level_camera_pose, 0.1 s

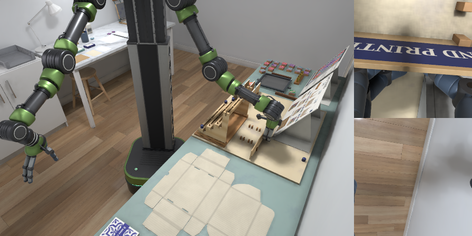R -595 777 667, -5 98 -18, -32 -19 -93, 126, tips 0 -75 146, 12 74 147, -12 74 147. L 473 884 950, -1 100 0, 59 0 81, 8, tips 0 12 145, 12 -13 147, -12 -13 146. Base. Camera 914, -2 61 79, 100 3 0
R351694417495598482468481407126t500500500i500500500m500500500 L618721488499600500559500581008t500500500i500500500m500500500 B500500500

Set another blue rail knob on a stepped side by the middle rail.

L618719488499600500559500581000t500491496i500508497m500507497
